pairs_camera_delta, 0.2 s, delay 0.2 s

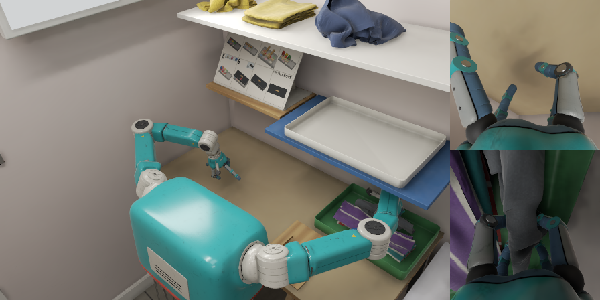R 651 263 1458, 29 63 72, 96 -19 -21, 33, tips 0 -26 123, 19 0 122, 0 20 122, -21 0 122. L -9 101 1654, 28 64 71, -59 70 -40, 47, tips 0 30 123, 96 0 108, 0 -30 123, -92 0 112. Base. Camera 1153, -8 -80 -59

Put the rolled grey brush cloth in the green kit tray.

R: position x=+0 y=+0 z=+0 rotation rx=+0.0 ry=+0.0 rz=+0.0 grip=+43 thumb thumb_x=+0 thumb_y=-19 thumb_z=+1 index index_x=+26 index_y=+0 index_z=+1 middle middle_x=+0 middle_y=+24 middle_z=+1 ring ring_x=-24 ring_y=+0 ring_z=+1 | L: position x=+0 y=+0 z=+0 grip=+1 thumb thumb_x=+0 thumb_y=+0 thumb_z=+0 index index_x=+0 index_y=+0 index_z=+0 middle middle_x=+0 middle_y=+0 middle_z=+0 ring ring_x=-4 ring_y=+0 ring_z=-4
